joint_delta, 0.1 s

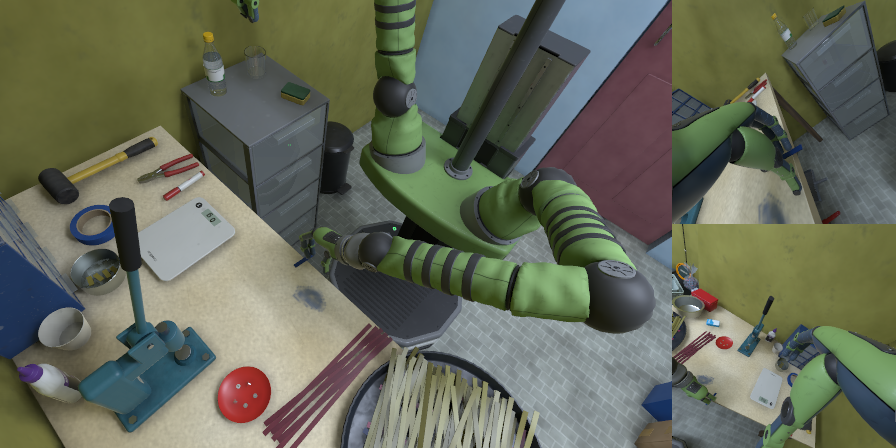R joints 1 -5 29 76 -30 82 19, 463 -239 1498, 0 0 -100, 100 0 0, 118, tips 15 -28 141, 23 110 144, 6 110 144. L joints 19 55 50 117 -62 18 -24, 505 -77 938, 13 -13 -98, 4 99 -13, 44, tips 15 -11 146, 23 -69 144, 6 -70 144. Torso joints 507. Camera 862 203 1769, -47 -32 -82, -68 72 10

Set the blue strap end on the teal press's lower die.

R500500500500500499500500 L431437347569456236537494t500496500i500503499m500502500
